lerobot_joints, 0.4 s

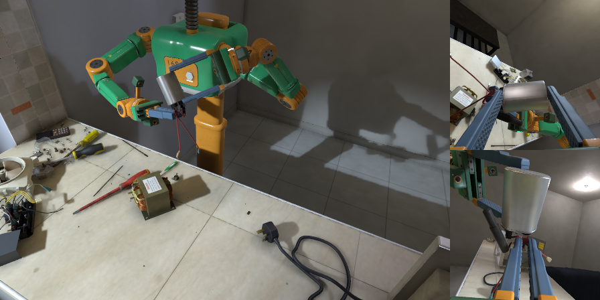R joints 74 18 -95 88 -111 -29 0, 414 167 283, 24 92 31, 95 -28 12, 9. L joints 23 71 24 126 106 -65 -122, 383 170 355, 69 -66 -29, -18 -55 82, 70. Torso joints 858. Camera 930 549 681, -71 -32 -63, -45 89 5
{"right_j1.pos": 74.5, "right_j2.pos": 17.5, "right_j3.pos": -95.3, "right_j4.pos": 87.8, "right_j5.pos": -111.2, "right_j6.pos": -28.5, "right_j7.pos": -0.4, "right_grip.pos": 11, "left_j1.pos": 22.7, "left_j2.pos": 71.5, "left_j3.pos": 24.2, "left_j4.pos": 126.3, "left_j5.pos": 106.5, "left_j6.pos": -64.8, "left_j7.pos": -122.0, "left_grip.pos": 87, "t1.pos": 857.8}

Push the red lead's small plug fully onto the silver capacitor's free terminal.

{"right_j1.pos": 74.5, "right_j2.pos": 17.7, "right_j3.pos": -95.6, "right_j4.pos": 88.3, "right_j5.pos": -111.5, "right_j6.pos": -29.1, "right_j7.pos": 0.4, "right_grip.pos": 0, "left_j1.pos": 22.6, "left_j2.pos": 71.4, "left_j3.pos": 24.0, "left_j4.pos": 126.3, "left_j5.pos": 106.3, "left_j6.pos": -64.7, "left_j7.pos": -122.0, "left_grip.pos": 75, "t1.pos": 857.8}
